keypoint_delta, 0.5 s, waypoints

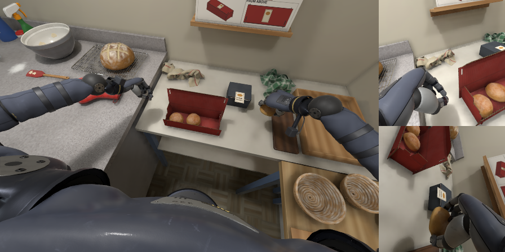R 349 505 382, 24 90 35, -74 -6 67, 37, tips 15 11 125, 15 83 126, 6 44 71, -10 41 63, -21 39 57. L -181 498 450, 50 86 -7, -29 9 -95, 0, tips 15 -40 123, 17 -54 124, 6 -44 73, -10 -40 65, -21 -39 59. Base. Camera 636, 0 86 51, 100 0 0

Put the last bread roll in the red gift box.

R397489464477510489487507487t500502500i500499500m500500501r500500501l500500500 L510506497501500502500500502t500502501i500498501m500500501r500500501l500500501 B500500500
